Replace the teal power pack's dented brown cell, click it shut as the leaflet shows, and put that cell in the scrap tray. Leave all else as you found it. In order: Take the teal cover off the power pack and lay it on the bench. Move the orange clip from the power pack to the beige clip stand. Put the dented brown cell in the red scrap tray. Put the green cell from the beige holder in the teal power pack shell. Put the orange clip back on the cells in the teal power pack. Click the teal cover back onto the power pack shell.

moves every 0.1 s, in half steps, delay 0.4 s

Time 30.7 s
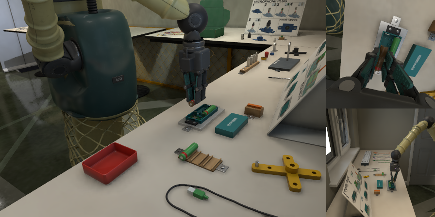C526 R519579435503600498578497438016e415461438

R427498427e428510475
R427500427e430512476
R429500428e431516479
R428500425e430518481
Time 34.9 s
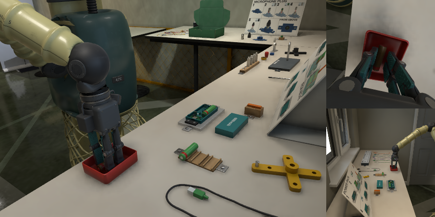C526 R461592376503600498578496437026e360478416

R588484514500500500505e580492497
R600494517e589496495
R598498516500498500503e589500495
R598500516e589504497
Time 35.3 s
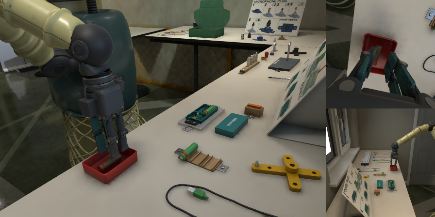C526 R465582377503600498578496438032e361475418

R598502516e588506499
R590506515e581510500
R580508512e572512500
R561516511
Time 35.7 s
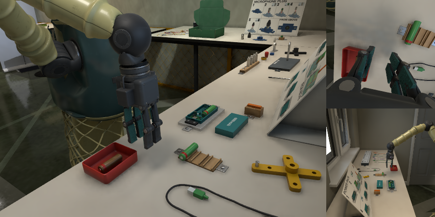C526 R486580380502600498578497438040e380474418

R536522507
R516516503
hold
hold
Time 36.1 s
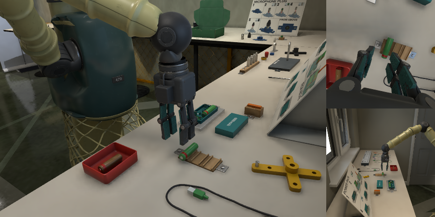C526 R506581383502600498579497438040e399476418

hold
hold
R496516500500500500496
R491530501500502500490
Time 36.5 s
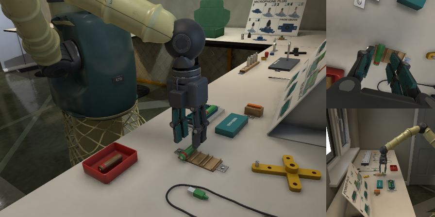C526 R511584384503600498579497438040e404477417

R494536499
R497530501
R501516503
R502504501
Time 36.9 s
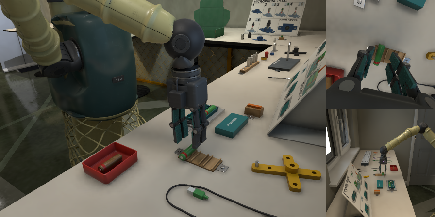C526 R510586384503600498579496438038e404478417

hold
hold
R499500502500500500478
hold
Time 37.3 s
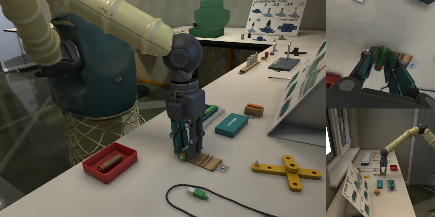C526 R509592384503600498578497438030e405479416

hold
hold
hold
hold
R502486501
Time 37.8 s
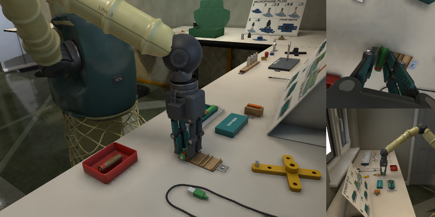C526 R509592384503600498578496438016e405479416

R501470503
R504454515
R508448532e492478518
R516458559e502474525
R522476581e515470530
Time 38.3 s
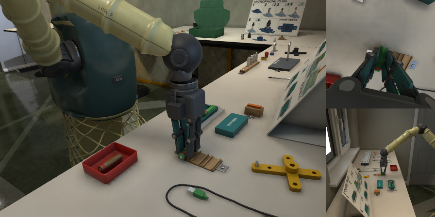C526 R509591384503600498578496437017e405479416

R525488594e523470534
R527498594
R526500592
R525500594
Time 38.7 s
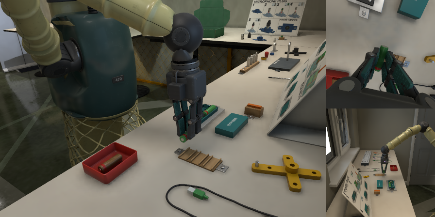C526 R511581391503600498578496437017e404474420

R525498594
R523500593
R523504588e530488530
R521510579
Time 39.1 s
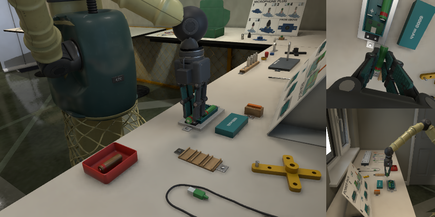C526 R517580412503600497578496437017e410467429

R515516556
R511522535
R504516515
hold
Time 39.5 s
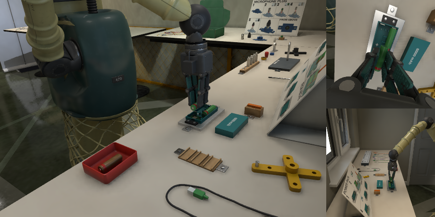C526 R522580432503600497578496438017e417463437

hold
hold
R502500501499500502500
R502504501493500506500
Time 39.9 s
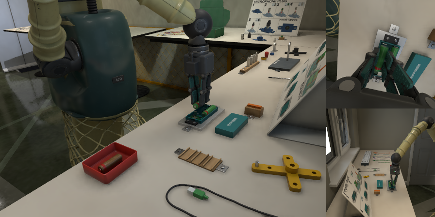C526 R525584441503600498578496437017e422462440

R502508501490500509500
R502510501491500507500
R500510500494500504500
R501506503
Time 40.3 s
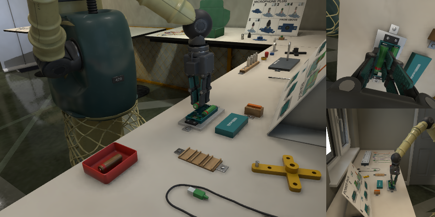C526 R525584441502600498578497437017e422462440

R504502506
R503504503503500497500
R500508500509500493500
R498510499510500491500
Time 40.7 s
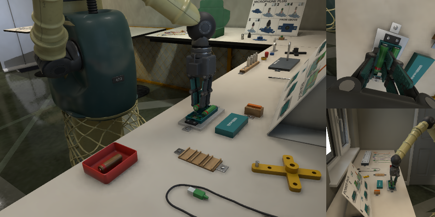C526 R525586441498600491578497438017e427461445

R498510499507500494500
R499512502503500497500
R500516500
R500514500
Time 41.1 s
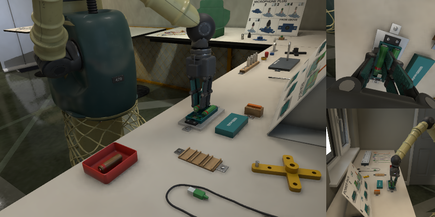C526 R525588441500600494578497438017e426462443

R499508502
hold
hold
R499504502502500501515
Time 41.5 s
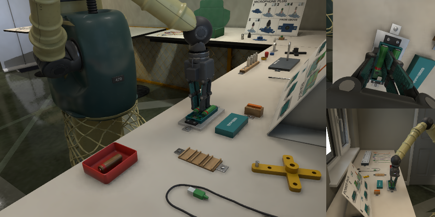C526 R525589441503600497578496437017e425463440

R499500502502500501504
R499500502
hold
hold
hold
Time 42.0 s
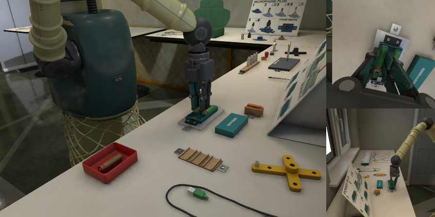C526 R525589441503600497578496437019e424464440

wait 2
R500484500
R504468500
R521458496
R543460492501500503512
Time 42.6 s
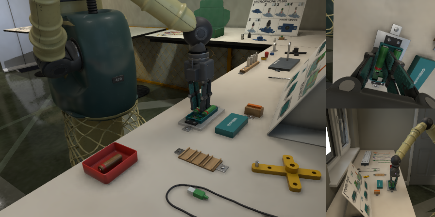C526 R525589441503600498578497437021e424464440

R571472487
R590488484501500503528
R598496484e577546494
R598500484502500501513e577550494
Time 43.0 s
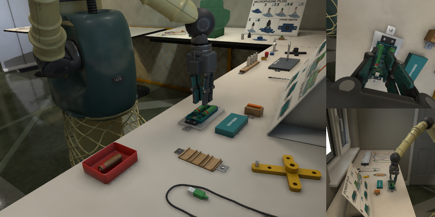C526 R528582440503600498578497437021e423463441

R592504483e575550502
R585508484500500500500
R564514488
R542518494
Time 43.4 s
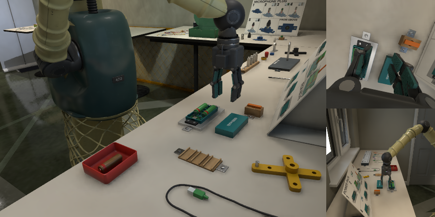C526 R548579437500600499578499437053e436470440

R520512498
hold
hold
R498498499
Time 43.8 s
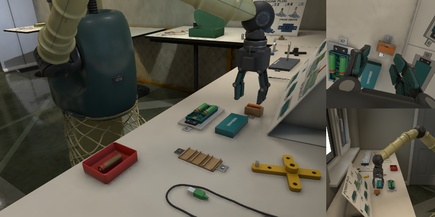C526 R564582434499600500578501437058e451480441

hold
hold
R502512501
R502526501
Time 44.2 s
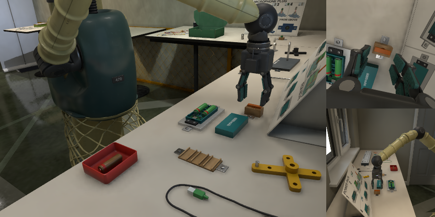C526 R566583434500600500578500437058e454482441

R502528501
R500522500
R500512500
hold
R500500500
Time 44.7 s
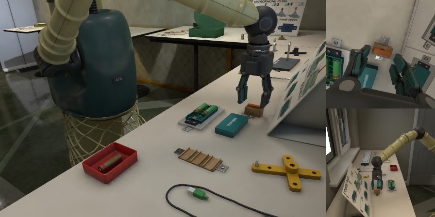C526 R566585434500600500578500437058e455483441

R500500500500500500475
R500500500
hold
hold
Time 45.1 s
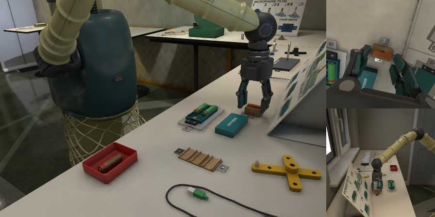C526 R566588434500600500578500437058e455484441

hold
hold
hold
hold
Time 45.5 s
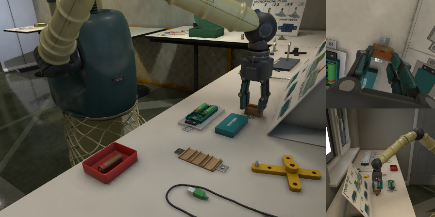C526 R566589434500600500578500437043e456484441

R500490500
R500478500
R500468500
R496464500
R473466502
R446474503
R422484504e434460482
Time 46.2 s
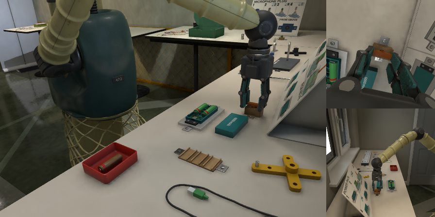C526 R566586433500600500578500437043e455483441

R409492504502498501500
R404498505
R404500506
R410502507
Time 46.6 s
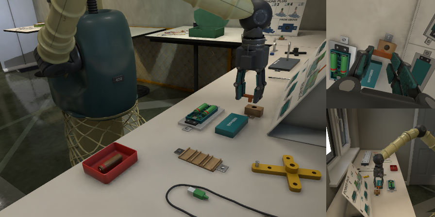C526 R560579434500600500578499437043e448477441

R420506505
R443516502
R469522502
R488516502
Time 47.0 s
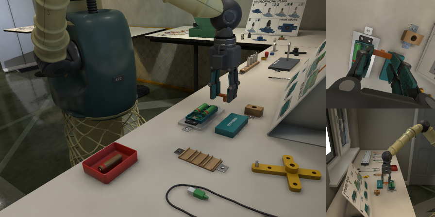C526 R540579435501600500578499438043e431468438

hold
hold
hold
R500500500
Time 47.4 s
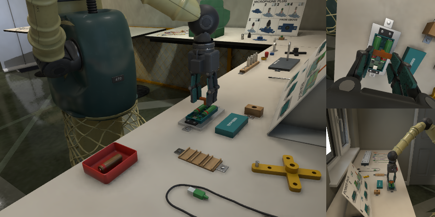C526 R526582436500600500578500438043e422465437

R500502500
R498506499500502500500
R498508499
R500508500
R500506500
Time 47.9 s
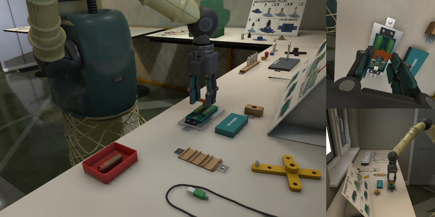C526 R526582436500600500578500438043e422465437

R500508500
R500508500
R500508500
R499506502
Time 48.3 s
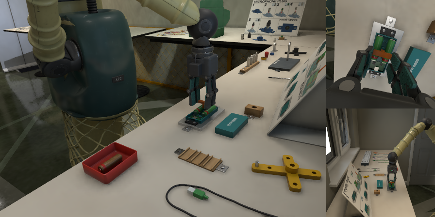C526 R526584435500600500578500437043e422465436

R501502503
R503502503
R503504503
R502506501
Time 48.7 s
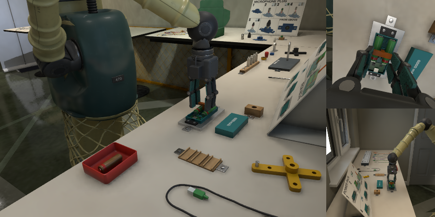C526 R526586435500600500578500437043e423466436

R500504500
R498506499
R498506499
R500506500
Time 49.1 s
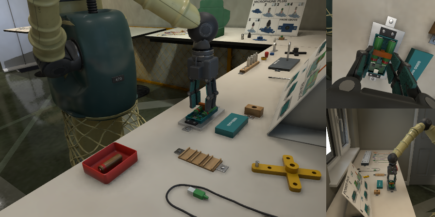C526 R526586436500600500578500437043e424466436

hold
hold
R499502502500500500515
R499500502498500499511
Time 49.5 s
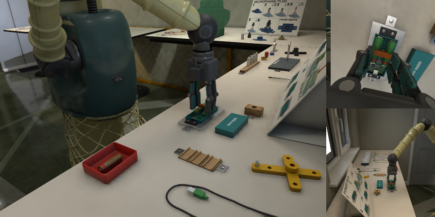C526 R526587436500600500578500437043e424466436

hold
R500498500
hold
hold
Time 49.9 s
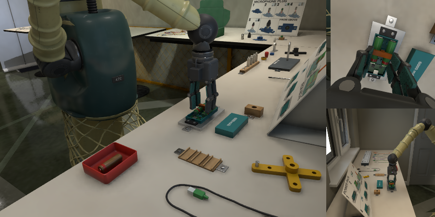C526 R526587436500600500578500437048e424466436

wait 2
R500486500
R503472497500500500505e488500497
R517468486
R534472467502500501513
R552484450
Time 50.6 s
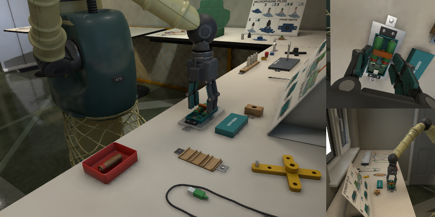C526 R526587436500600500578499437054e424466437

R562494442500500500506
R561506444
R554512449
R537520464
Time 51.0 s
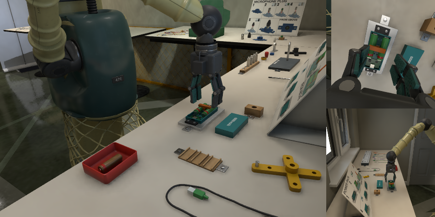C526 R530581432500600500578500437070e423467435

R522526479
R510518491
hold
hold
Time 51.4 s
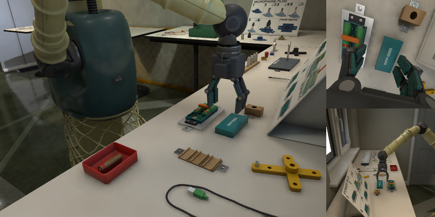C526 R543581420500600501578501437076e433475432

hold
R498520499
R498538499
R500542500e511518490
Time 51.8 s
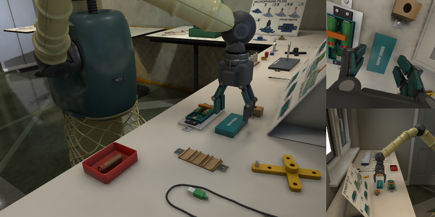C526 R546585417500600500578500437076e437478431

R500534500e510516491
R500522500e507510494
Re503504497
hold
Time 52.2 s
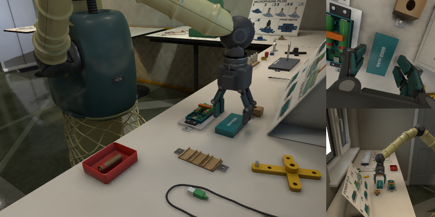C526 R545589417500600500578500437076e438480430

R499498502500500500468
hold
R500500500
hold
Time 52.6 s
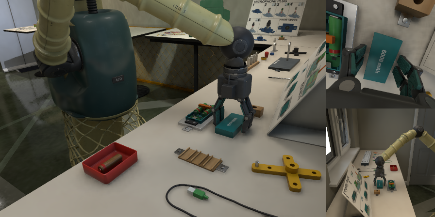C526 R545594416500600500578500437076e439482429

hold
hold
R500486500
R499470502
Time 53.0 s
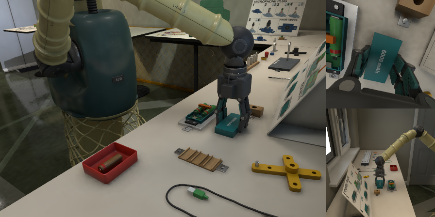C526 R545594417500600500578500437055e439482429

R494448508
R481436518499500502500
R459444539
R441462557e443450517
R431482564e441456516
